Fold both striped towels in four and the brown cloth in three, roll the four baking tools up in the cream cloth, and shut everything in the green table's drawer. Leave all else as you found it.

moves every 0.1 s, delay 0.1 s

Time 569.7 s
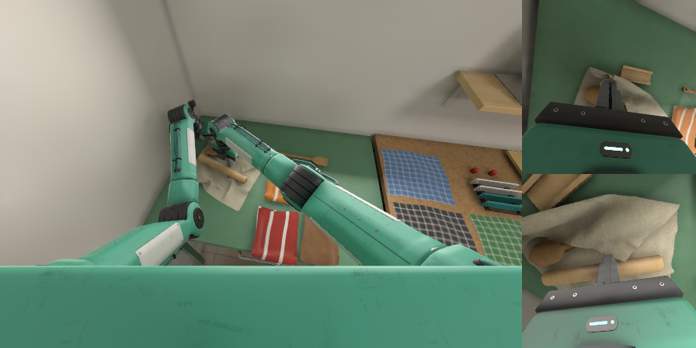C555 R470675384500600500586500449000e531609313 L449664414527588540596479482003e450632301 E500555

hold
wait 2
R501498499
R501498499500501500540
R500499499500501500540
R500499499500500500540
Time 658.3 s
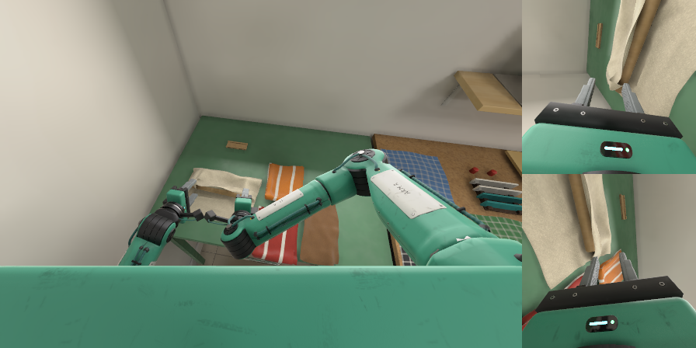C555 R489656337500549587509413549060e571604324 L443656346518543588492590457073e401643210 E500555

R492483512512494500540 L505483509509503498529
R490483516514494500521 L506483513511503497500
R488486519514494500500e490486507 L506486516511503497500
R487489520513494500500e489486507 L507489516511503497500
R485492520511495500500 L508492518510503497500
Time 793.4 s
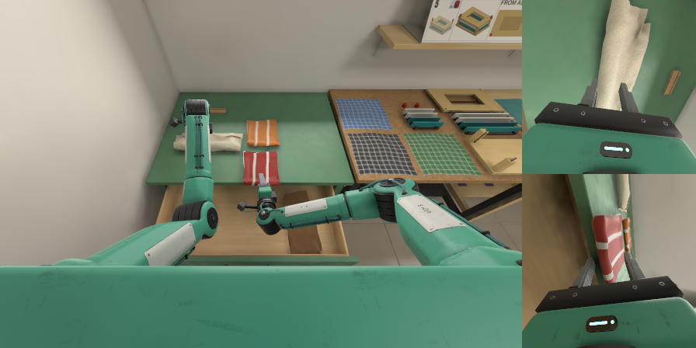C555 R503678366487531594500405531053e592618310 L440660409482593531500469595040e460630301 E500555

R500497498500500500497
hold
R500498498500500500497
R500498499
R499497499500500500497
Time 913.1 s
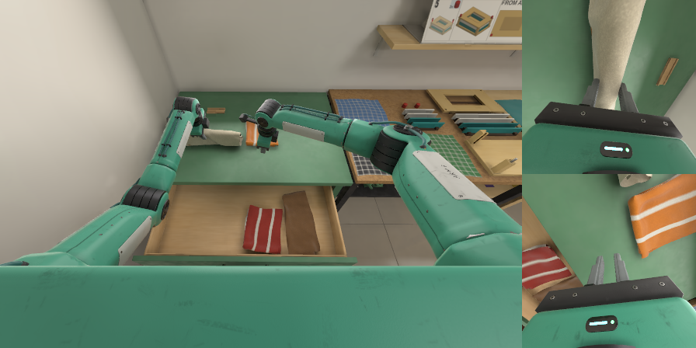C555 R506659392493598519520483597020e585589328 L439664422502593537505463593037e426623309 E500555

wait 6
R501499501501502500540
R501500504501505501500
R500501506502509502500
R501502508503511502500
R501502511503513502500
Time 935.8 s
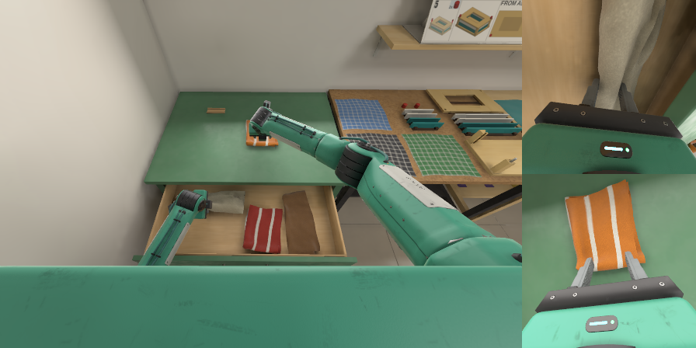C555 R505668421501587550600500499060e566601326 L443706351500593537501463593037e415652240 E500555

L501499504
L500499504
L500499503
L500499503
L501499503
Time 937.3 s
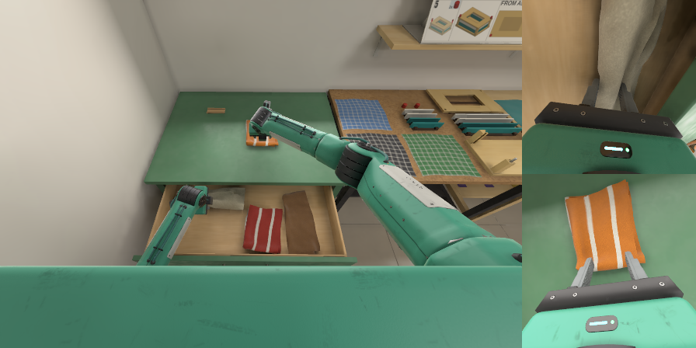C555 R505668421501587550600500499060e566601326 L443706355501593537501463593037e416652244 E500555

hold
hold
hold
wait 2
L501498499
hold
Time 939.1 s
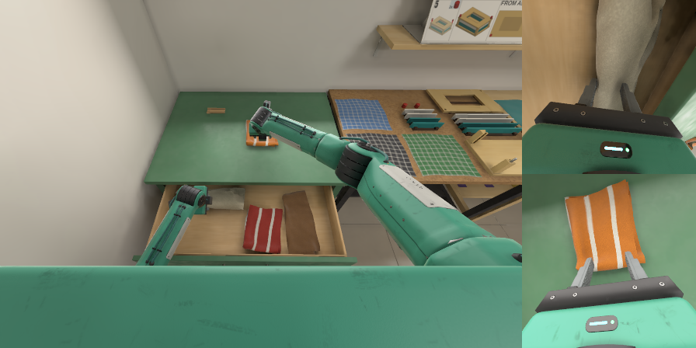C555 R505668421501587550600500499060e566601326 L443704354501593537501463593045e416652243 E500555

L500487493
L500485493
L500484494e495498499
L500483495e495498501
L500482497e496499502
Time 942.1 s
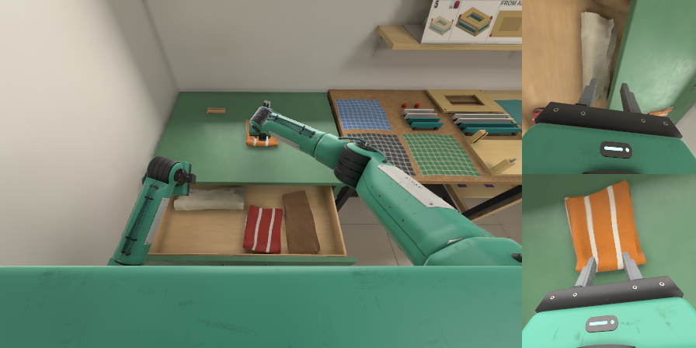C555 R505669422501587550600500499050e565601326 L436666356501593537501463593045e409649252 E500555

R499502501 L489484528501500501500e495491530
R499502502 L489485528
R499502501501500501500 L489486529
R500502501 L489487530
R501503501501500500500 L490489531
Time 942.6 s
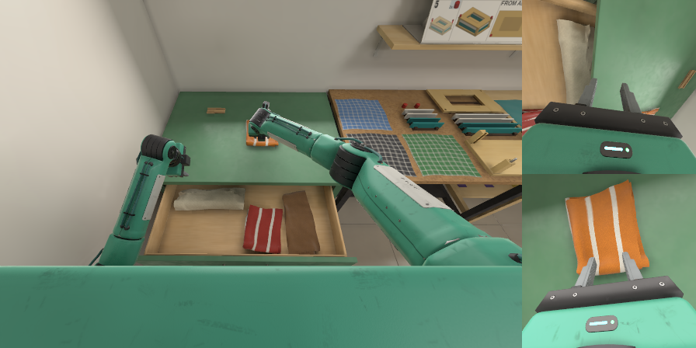C555 R504671423500586551600500499050e563601325 L429658372500593538501462593045e407644270 E500555

R500503501 L490490531501500500500
R500503500 L490491531502500500500
R499502500 L490491531502500500500
R500503500501500500500 L491492531502500500500
R501503500 L491492532502500500500e500485526
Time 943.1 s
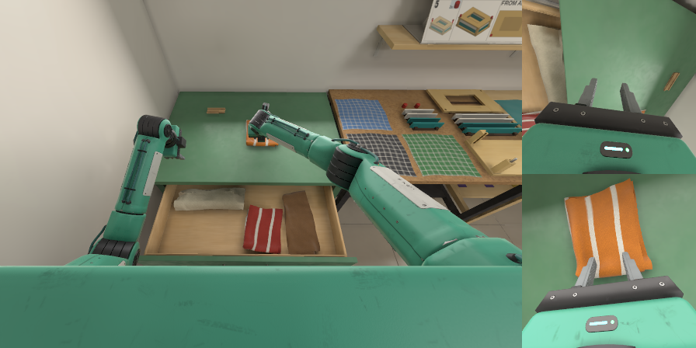C555 R504673424501586552600500499050e560601325 L424654387501592539501461592045e408639281 E500555

R501503500 L491493532502500500500e500484526
R500503500 L491494531502500501500
R500503499 L493495528502500500500
R500502499501500500500 L495496523502500500500
R501501499 L496497517
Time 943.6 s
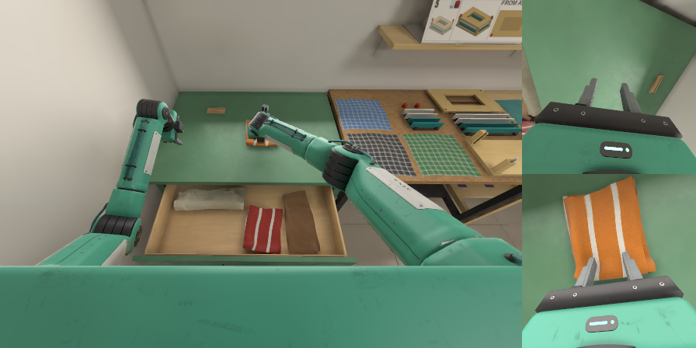C555 R503675425501585552600500499050e558602324 L419651406501591542501458591045e410630295 E500555

R501501499 L498498511
L499498506
hold
hold
hold
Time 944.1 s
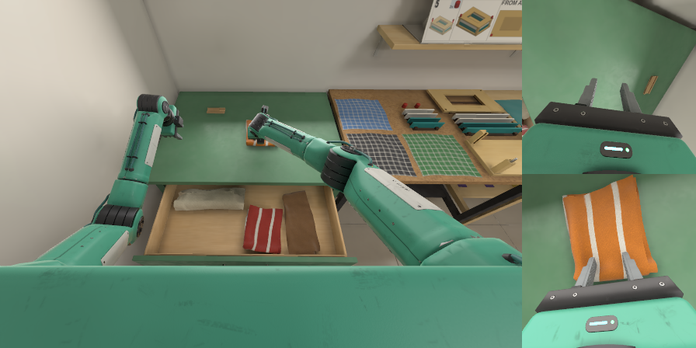C555 R503676425501585553600500499050e557602324 L418651410501591542501458591045e410628297 E500555

hold
hold
R502498498
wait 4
R501500498
R501502498
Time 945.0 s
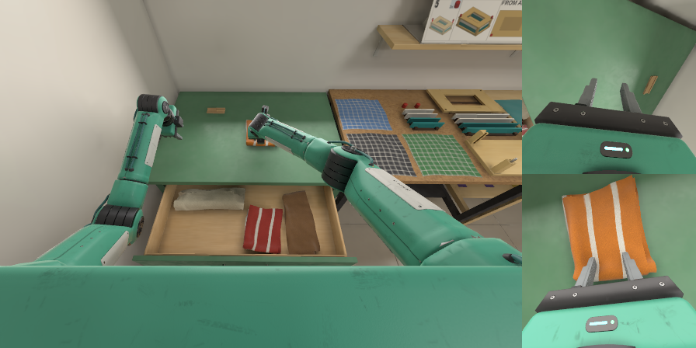C555 R503676425501585553600500499050e558602324 L418651410501591542501458591045e410628297 E500555

R501504498
R501504498
R502503498
R502503499
R501503499
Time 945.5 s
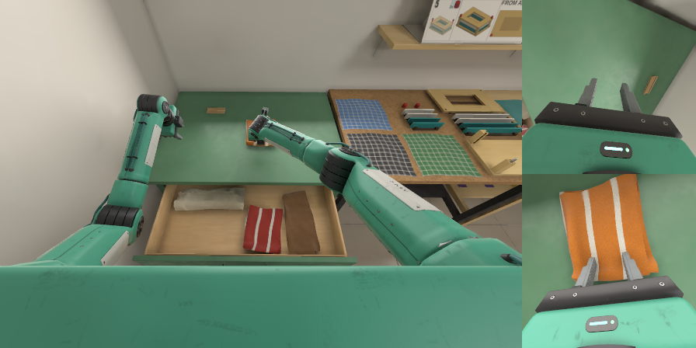C555 R504679425501585553600500499050e556603323 L418651410501591542501458591045e410628297 E500555

R501498498
hold
hold
hold
hold
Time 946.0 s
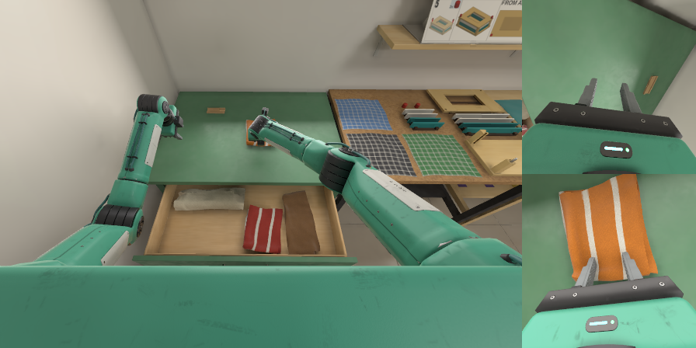C555 R503678425501585553600500499050e556603323 L418651410501591542501458591045e410628297 E500555

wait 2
R501500496
R501500493
R502500490
R502501487
R501501484
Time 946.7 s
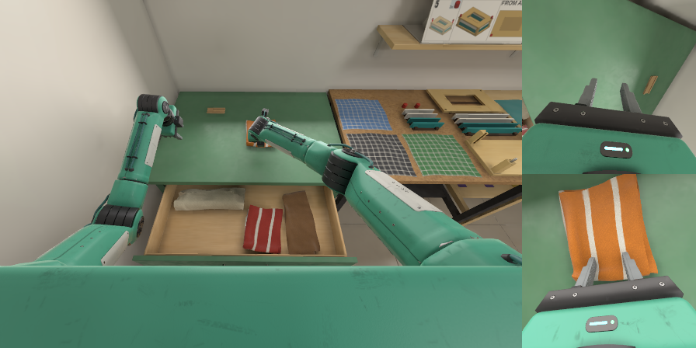C555 R504679422501585553600500499050e561605323 L418651410501591542501458591045e410628298 E500555

R501501482
R500501480
R501501480
R501502480
R501502481
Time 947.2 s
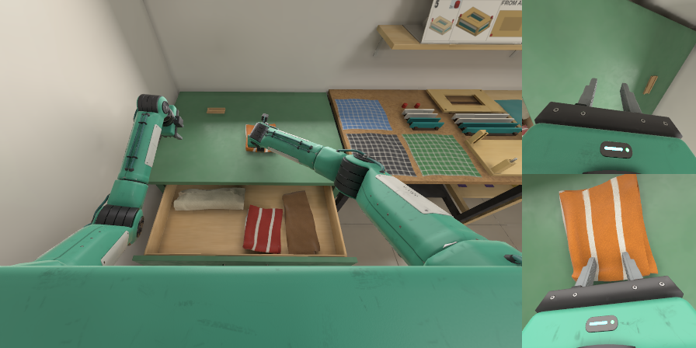C555 R503679413501585553600500499050e569608321 L418651410501591542501458591045e410628298 E500555

R501502481
R501502481
R501502483
R501502485
R501502488
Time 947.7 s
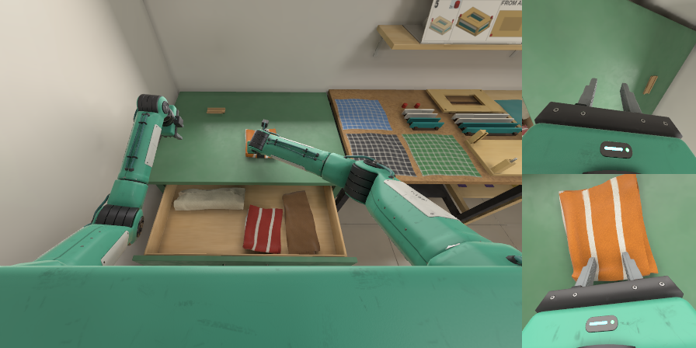C555 R503679406500584554600500499050e574611319 L418651411501591542501458591045e410628298 E500555

R501502490
hold
hold
hold
R501502496
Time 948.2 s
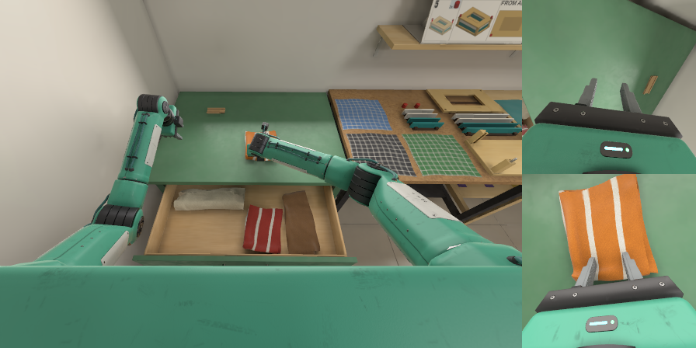C555 R503679403501584553600500499050e576612318 L418651411501591542501458591045e410628298 E500555

R501502494
R501501490
R501501486
R501502483
R500502480
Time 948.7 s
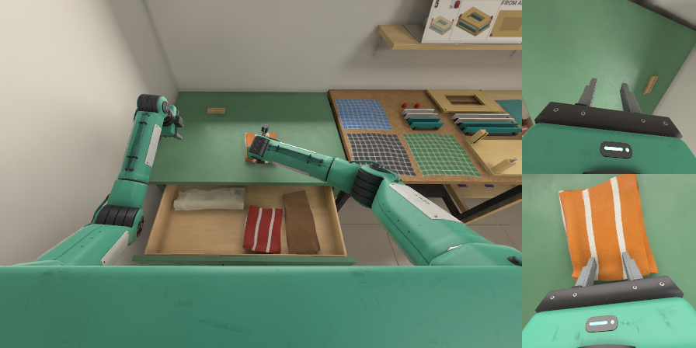C555 R503679398501585553600500499050e578613317 L418651411501591542501458591045e410628298 E500555

R501502477
R501502477
R501502477
R500502477
R500502477
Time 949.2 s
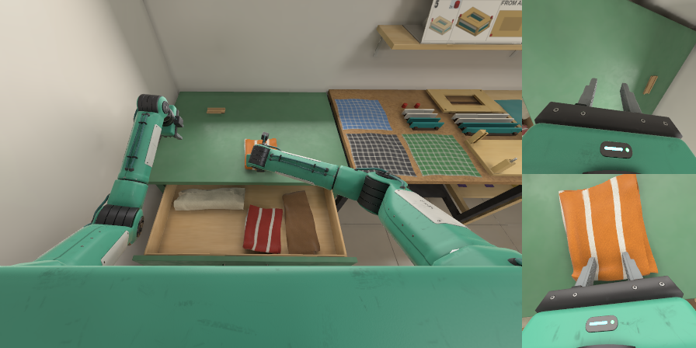C555 R503679387500584554600500499050e584617313 L418651411501591542501458591045e410628298 E500555

R500502477
R501502477
R501502477
R501502479
R501502481
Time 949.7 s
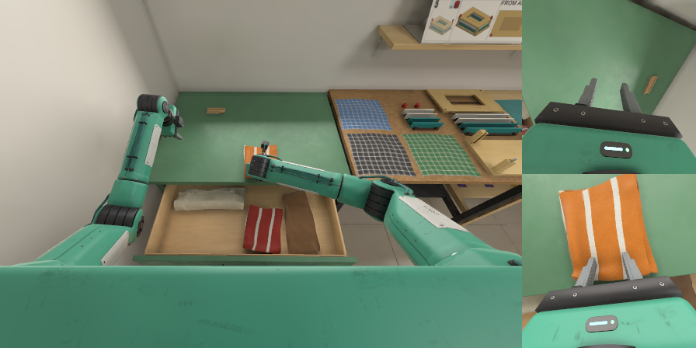C555 R503679377500584553600500499050e587619311 L418651411501591542501458591045e410628298 E500555

R501502484
R501502488
R500502492
R500502495
hold
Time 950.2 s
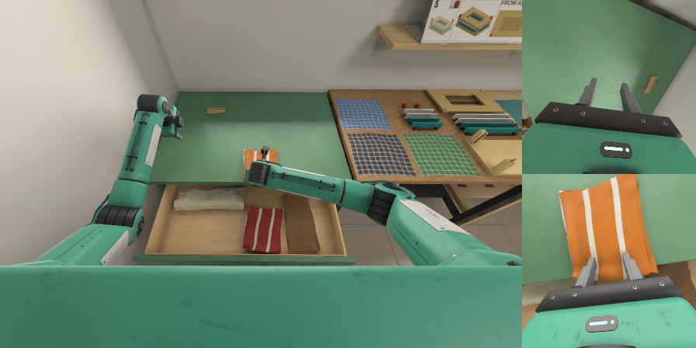C555 R503679371501584553600500499050e589621308 L418651411501591542501458591045e410628298 E500555

hold
R501502497
hold
R501502496
R501502494
R501502494
R501502495
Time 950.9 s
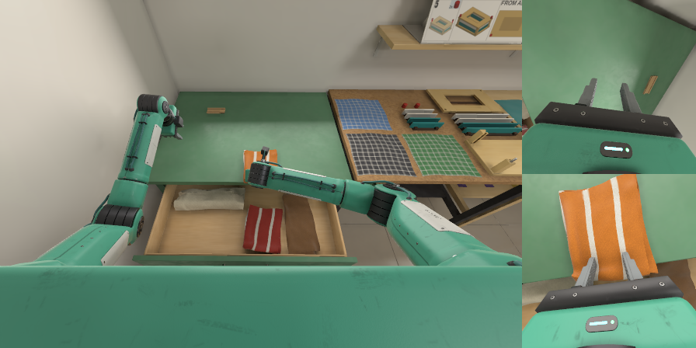C555 R503679370500585553600500499050e589621308 L418651411501591542501458591045e410628298 E500555

hold
hold
hold
R501496499
R500493498
R500487499
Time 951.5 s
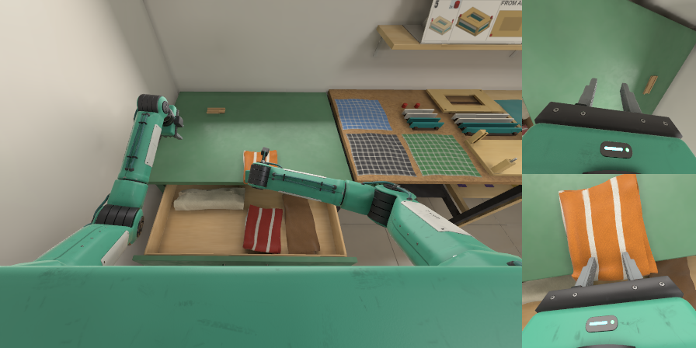C555 R503678370501585553600500499050e590621308 L418651411501591542501458591045e410628298 E500555

R500482499
R501480499501497497500
R500482498503494493500
R501486496505491490500
R500489493506490489500
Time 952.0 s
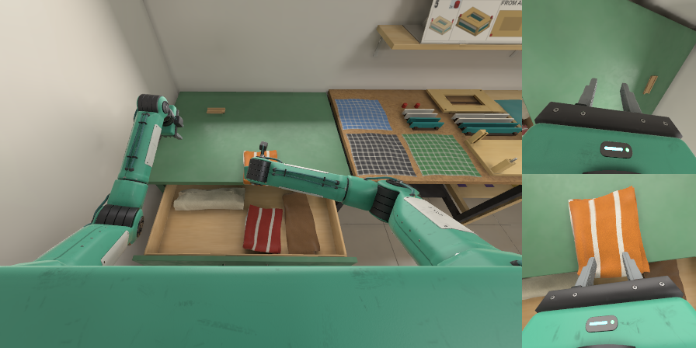C555 R503670369502584555600495503050e590619310 L418651411501591542501458591045e410628298 E500555

R501490491507490488500e499490509
R500492489506489488500
R500493489506489488500
R500495487506490488500
R501496487506490488500
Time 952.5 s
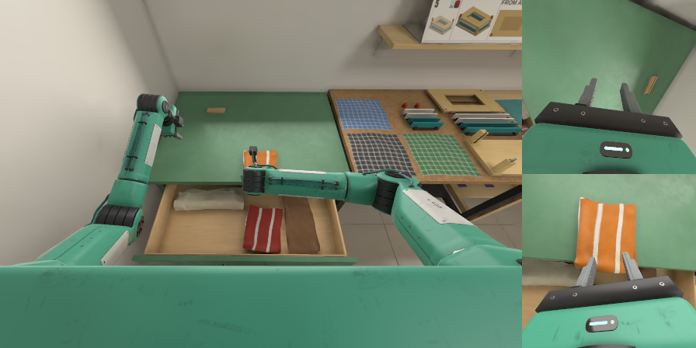C555 R503666365508576565594473521050e590614314 L418650411501591542501458591045e410628298 E500555

R501497488506489489500
R501499489507489489500
R500500489507490488500
R500501488506490488500e495494505
R500501488506490488500e496493505
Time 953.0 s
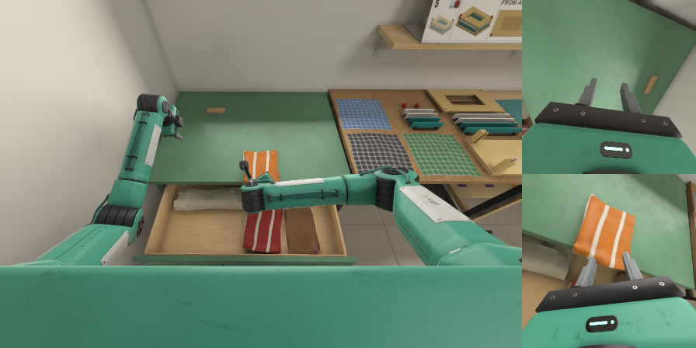C555 R503665358510564576579448534050e589611316 L418650411501591542501458591045e410628298 E500555

R500502487506490488500e496495504
R500503487506489488500e496497504
R501504488506490489500e497497504
R501504490506490489500e496496503
R500504491506490489500e495496503
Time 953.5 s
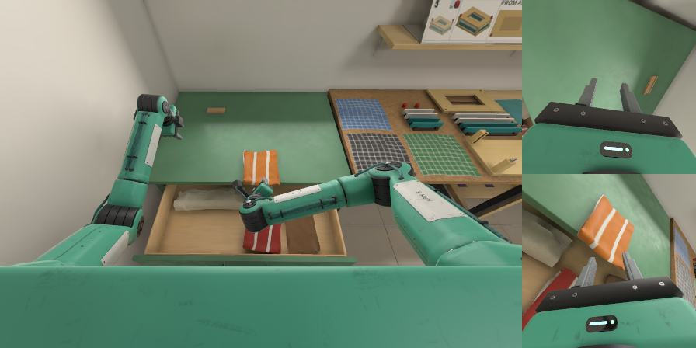C555 R503667353507554584560431540050e587610318 L418651411501591542501458591045e410628298 E500555

R500505492506489488500e495496504
R501506495506489488500e495496504
R501506498507490488500e495495504
R501508499506490489500e494495504
R501510499506490489500e494496504
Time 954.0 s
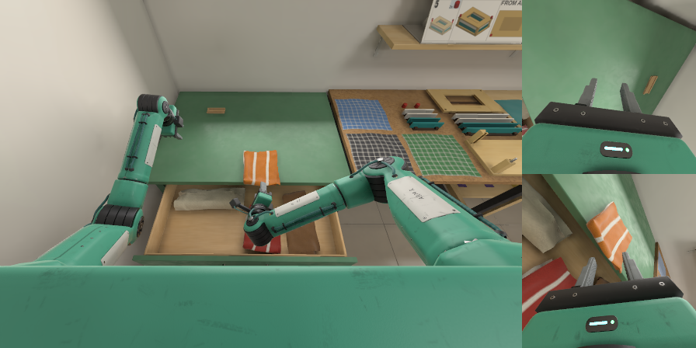C555 R503670350501543590535415540050e584608320 L418651411501591542501458591045e410628298 E500555

R501512500506489489500e494498503
R500513501506490489500e498504498
R501513501505491490500e503509494
R501512501504492491500e502507495
R501509501504494493500e502505496
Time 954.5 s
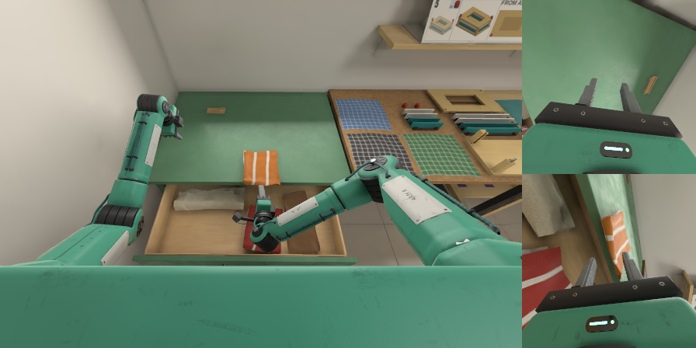C555 R503677351491533594508406534050e583609319 L418651411501591542501458591045e410628298 E500555

R501506501503496496500e502504496
R501503500501498498500e503503497
R501500500500499499500
hold
hold
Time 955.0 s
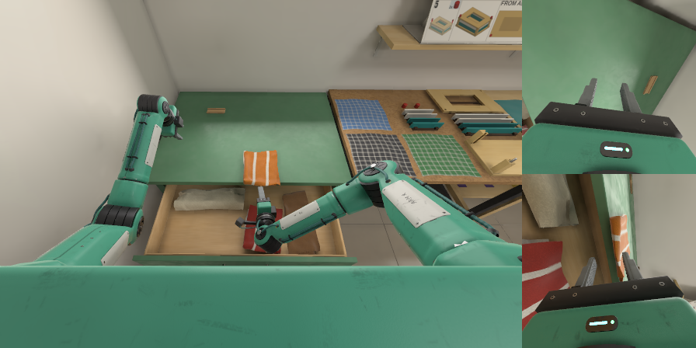C555 R503680351488531594500405531050e584610318 L418651411501591542501458591045e410628298 E500555

hold
hold
R500500499
hold
hold
R500499499
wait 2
R501499501500500500512
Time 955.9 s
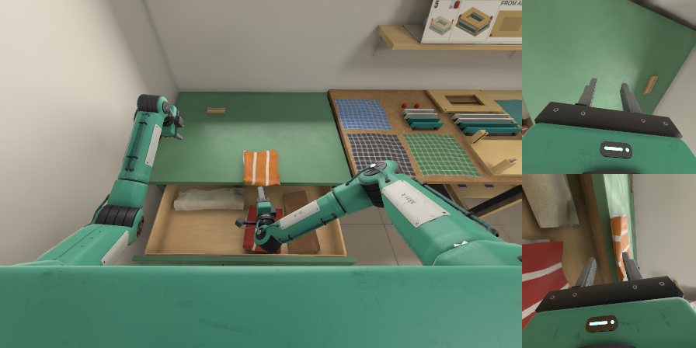C555 R502680351488531594500405531050e583610318 L418651411501591542501458591045e410628298 E500555

R501498503
R501497506
R501496508
R501496510501500501500
R501496512
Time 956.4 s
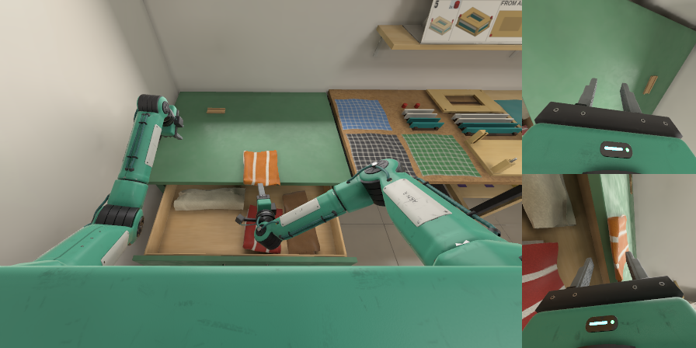C555 R503679355488531594500405531062e584609319 L418651411501591542501458591045e410628298 E500555

R501497513
R501498513e499493505
R501499512
R500499511
R501499511
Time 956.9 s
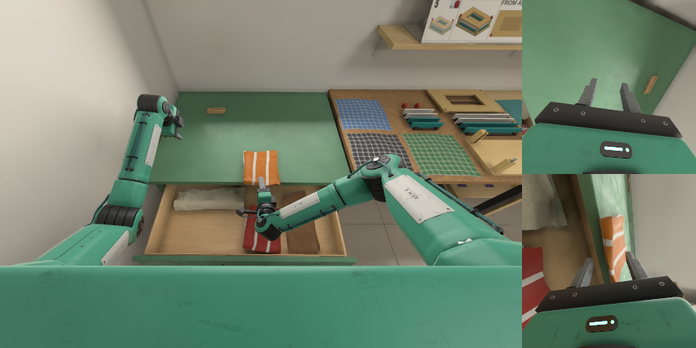C555 R503678361487530594501405531062e584607320 L418651411501591542501458591045e410628298 E500555

R501499509
R500499506
R500499504
R501499502
hold
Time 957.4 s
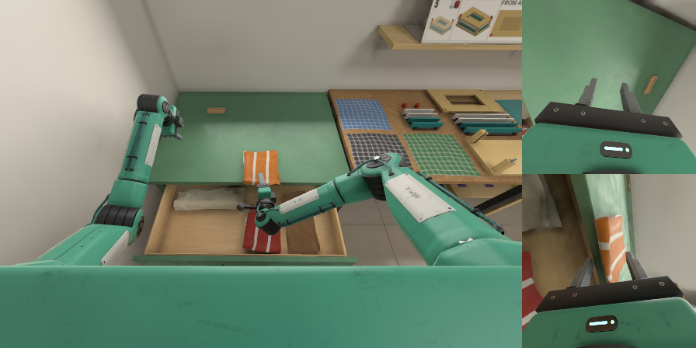C555 R503678366488530594501405531062e584606321 L418651411501591542501458591045e410628298 E500555

hold
R500499499
R500499499500500500497
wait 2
R501499499500500500497
hold
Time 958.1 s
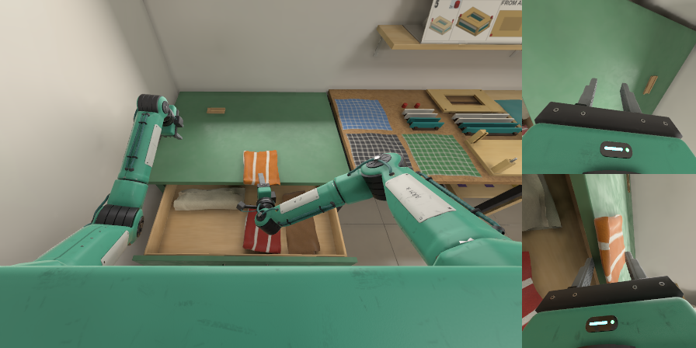C555 R503678366488530594501405531059e584606321 L418651411501591542501458591045e410628298 E500555

R501499499500500500497
hold
R500499499500500500497
hold
R501499500500500500497
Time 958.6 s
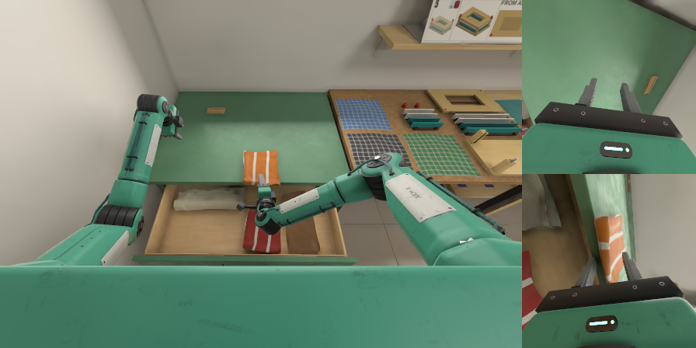C555 R503678366488531594501405531050e584606321 L418651411501591542501458591045e410628298 E500555

hold
R501499499500500500497
hold
R500499499500500500497
hold
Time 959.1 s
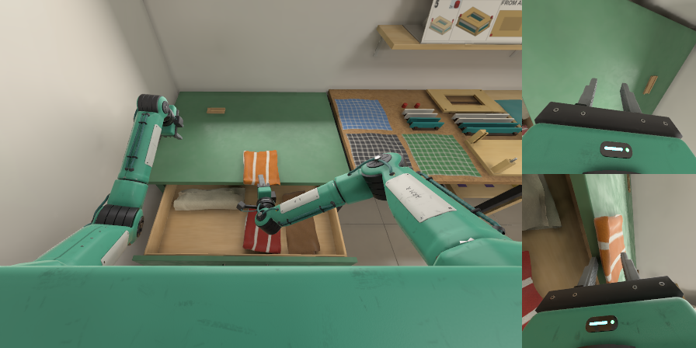C555 R503678366488531594501405531040e584606321 L418651411501591542501458591045e410628298 E500555

R500499499501500500497
hold
R501500499500500500497
hold
R501499499500500500497
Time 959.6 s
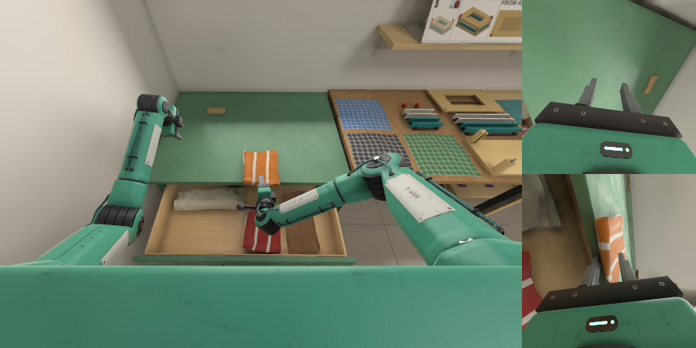C555 R503679366488531594500405531035e584606321 L418651411501591542501458591045e410628298 E500555

hold
R500499499500500500497
hold
R501499499500500500497
hold
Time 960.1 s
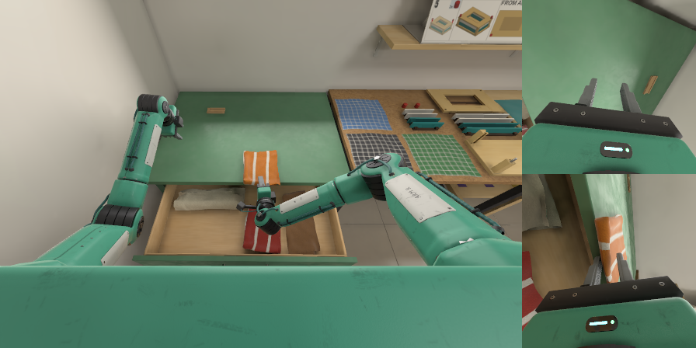C555 R503679366488531594500405531029e584606321 L418651411501591542501458591045e410628298 E500555

R501499500500500500497
hold
R500499500500500501497
hold
R500498500501500500497
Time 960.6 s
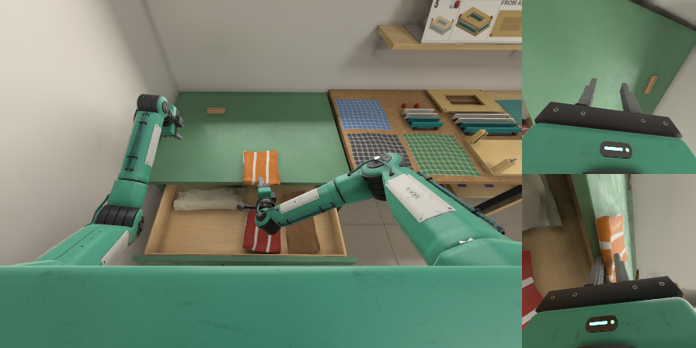C555 R503679366488531594501405531020e584606321 L418651411501591542501458591045e410628298 E500555

hold
R500498500501499500497
hold
R501499500500500500497
hold
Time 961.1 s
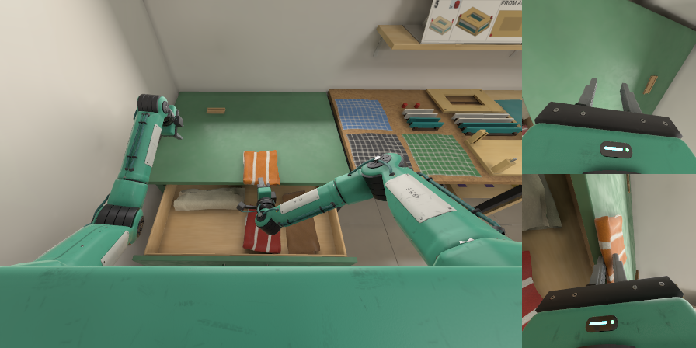C555 R503678366487530594500405531014e584606321 L418651411501591542501458591045e410628298 E500555

R501499500500500500497
hold
R501499500500500500497
hold
hold
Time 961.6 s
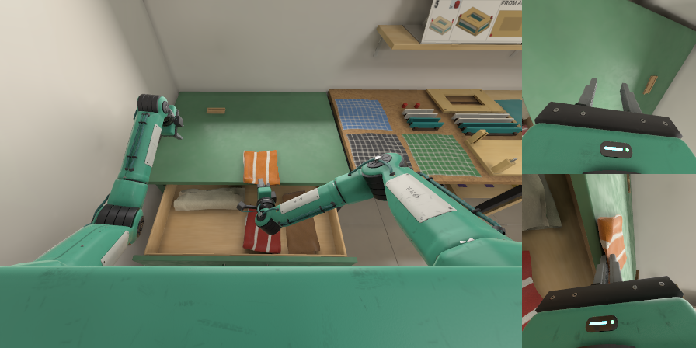C555 R503678366487531594500405531004e584606321 L418651411501591542501458591045e410628298 E500555

hold
hold
R500499499501500500507
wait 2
R501499499
R501498499
hold
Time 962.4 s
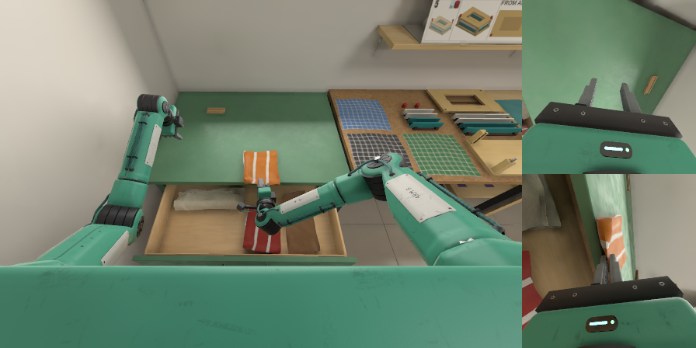C555 R503678366487530595500405530004e584606321 L418651411501591542501458591045e410628298 E500555

R500498498
hold
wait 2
R501498499
R501498498
hold
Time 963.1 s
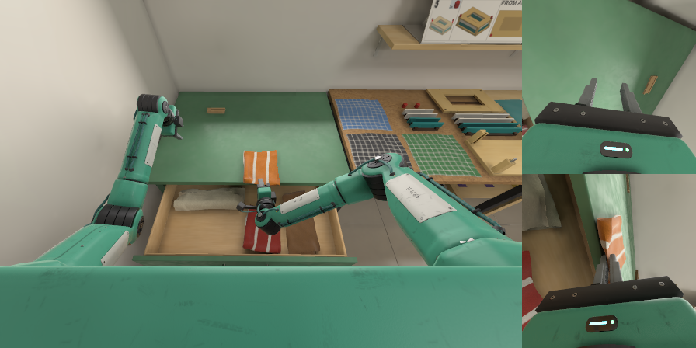C555 R503678365487530594500405530004e584606321 L418651411501591542501458591045e410628298 E500555

hold
hold
R501498499
Re498497502
R500498498
hold
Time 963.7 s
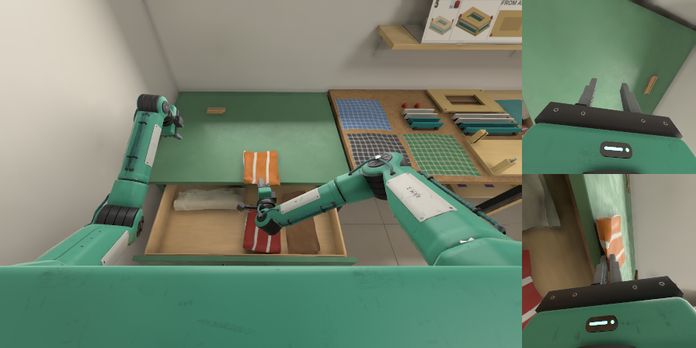C555 R503677365487530595500405530004e584606321 L418651411501591542501458591045e410628298 E500555

hold
hold
R501499499
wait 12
R501499499500500500504
hold
hold
hold
hold
hold
hold
R500497499498500500500
R500495499496500501500
R501493500495500501500
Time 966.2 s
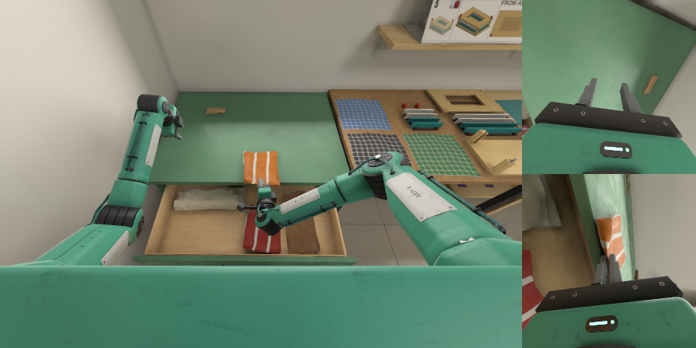C555 R503677365487531594500405532004e585605321 L418651411501591542501458591045e410628298 E500555

R501491500493500500500
R500488499491500500500
R500487499490500500500
R500486499489500500500
R501486499489500500500e508480507
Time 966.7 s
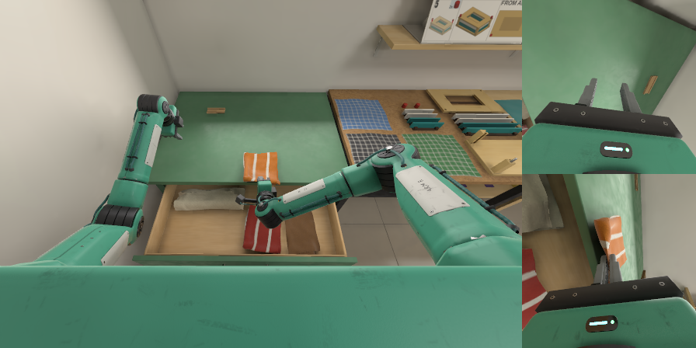C555 R503672365487544589501411545004e589599323 L418651411501591542501458591045e410628298 E500555

R501486499489500501500e507480507
R500486500489500501500
R500486500488500500500
R500484499488500500500
R500485498489500500500
